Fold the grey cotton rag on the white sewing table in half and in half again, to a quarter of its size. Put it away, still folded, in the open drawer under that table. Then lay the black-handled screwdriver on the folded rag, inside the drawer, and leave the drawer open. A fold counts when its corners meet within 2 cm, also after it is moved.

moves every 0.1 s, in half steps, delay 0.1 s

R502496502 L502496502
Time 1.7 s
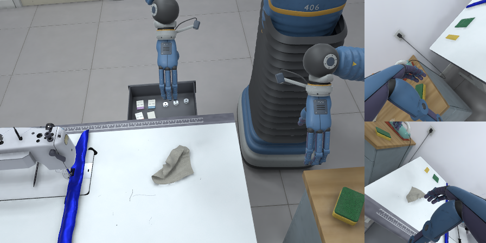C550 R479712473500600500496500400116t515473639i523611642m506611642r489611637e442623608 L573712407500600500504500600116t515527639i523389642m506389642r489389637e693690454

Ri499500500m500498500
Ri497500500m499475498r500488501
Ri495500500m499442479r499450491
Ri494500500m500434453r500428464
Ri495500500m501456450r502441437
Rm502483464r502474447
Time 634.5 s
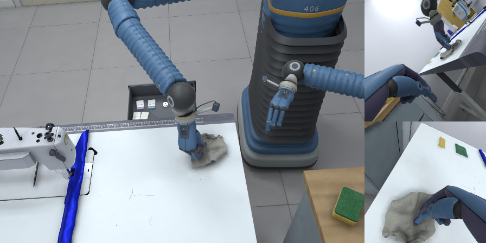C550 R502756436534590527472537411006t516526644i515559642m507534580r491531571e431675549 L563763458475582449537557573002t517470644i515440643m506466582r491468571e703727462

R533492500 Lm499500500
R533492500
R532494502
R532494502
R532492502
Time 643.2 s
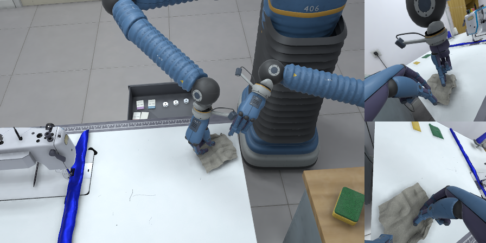C550 R507757438531593517431535436006t516526644i515558642m507534581r491531571e434672542 L528747447456588484529531591007t515476644i516441642m505466582r491468571e680726459

L486500475495516505500
L479502460493524507500
L472502450492530509500e511490496
L469502446492532509500e507484495
L471504448492532509500e501486496
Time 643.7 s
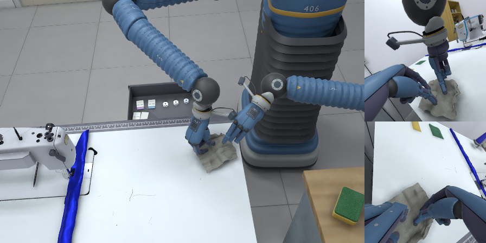C550 R507757438531593517431535436006t516526644i515558642m507534581r491531571e434673542 L521748438449585489544537582007t515476644i516441642m505466582r491468571e682725459

L479508460493524507500e498492498
R502500502 L487514473495516505500e496500499
L494520487497508504500m500500499e493512503
Ri500506502 L501524496e495518505
L509520497
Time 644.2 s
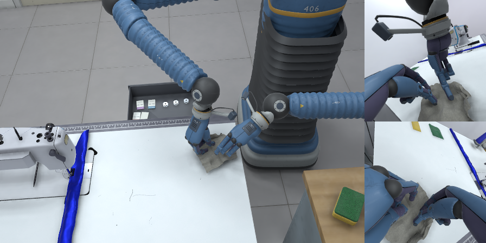C550 R507757438531593517431535436006t516526644i515559642m507534581r491531571e434673542 L516753430444583494555542572007t515476644i516441642m505466581r491468571e683722458

L517510497
Ri499507502 L523502496
L525498494m501500499
L526498492
L524498492
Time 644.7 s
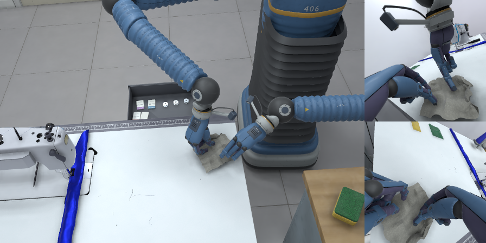C550 R507757438531593517431535436006t516526644i515559642m507534581r491531571e434673542 L521756428444583494555543572007t515476644i516441642m506466581r491468571e687725459

L521496487
L513496484
L504496480
L496496479e487486496
L492496478e483486495
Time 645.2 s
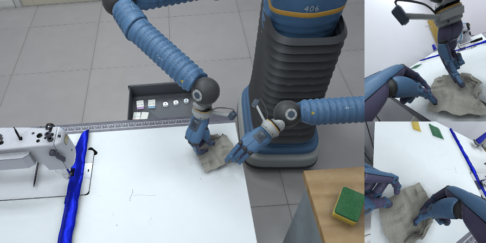C550 R507757438531593517431535436006t516526644i515559642m507534581r491531571e434673542 L524756424444583494555542572007t515476644i516441642m506466581r491468571e690724459

L489496480e481490494
L489496480
Ri499507502 L489496482
L494496491
hold
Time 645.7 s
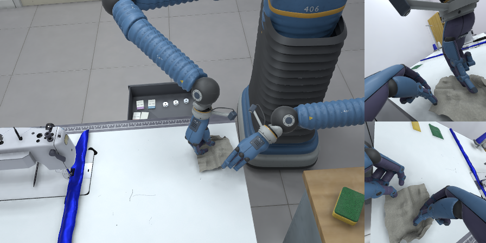C550 R507757438531593517431535436006t516526644i515559642m507534581r491531571e434673542 L521756418444583494555542572007t516476644i516441642m506466581r491468571e686721457

L502496502
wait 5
L500496502
hold
L502496502
hold
L502498502
L500500502
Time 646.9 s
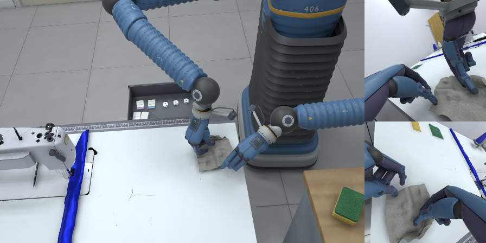C550 R507757438531593517431535436006t516526644i515559642m507534581r491531571e434673542 L521756418444583494555543572007t516476644i516441642m506466581r491468571e686721457

L498502502
L496504501
hold
hold
hold
R497500506500494500500 Lt498502500
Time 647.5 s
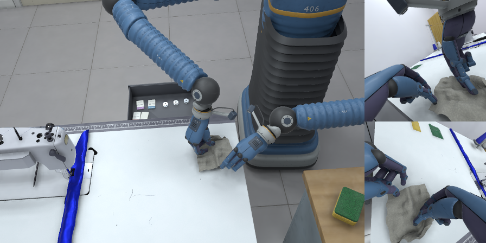C550 R507757438531593517431535436006t516526644i515559642m507534581r491531571e434673542 L520756418444583494555542572006t516475644i516441642m506466581r491468571e685721458

R490500508500486498500 L500506500
R483500513499480496500i498506502 Lt497503500
R481500517499478496500
R478500518499476494500 L500506502
R479500516499474494500
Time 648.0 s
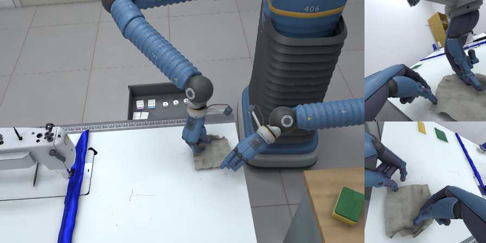C550 R504756441531593520441535428006t516526644i514559642m507534581r491531571e431675548 L520756418444583494555542572006t516475644i516441642m506466581r491468571e685721457

R479502516499474496500i499506501 Lt497504500
R478502518499476496500
R478500520501476494500 Lt496505499
R478500520501476494500i499506502 L502504498
R478500518499476496500 L502504498t495506499
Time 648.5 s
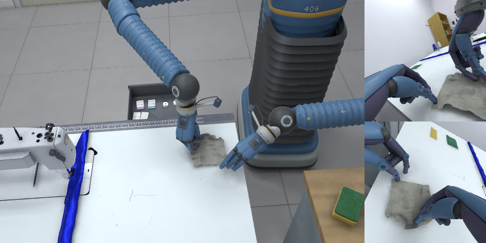C550 R498756445530592526460537416006t516526644i515560642m507534581r491531571e429678557 L520756419444583494555542572005t517474645i516441642m506466581r491468571e685721458

R480500519499476496500e492504521 L502506498
R485500516501478496500 Lt494506499
R490500512500484498500i500505502 Lt494507499
R495502507500492498500i500504502
hold
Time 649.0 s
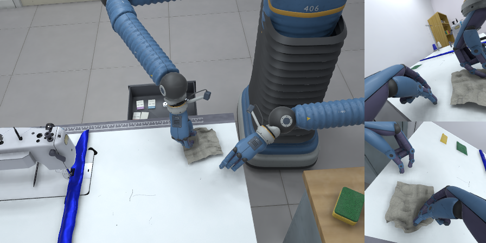C550 R493756449528591531479537410007t516526644i515560642m507534581r491531571e427680563 L520756418444583494555542572006t516474644i516441642m506466581r491468571e685721458

Ri499504502 L502508498t493508499
hold
R502498502 Lt493508499m500499500
R502486502 Lm500499501
R506474499500498500500i499504501 Lt493509498
R524472490502490500500i500500499
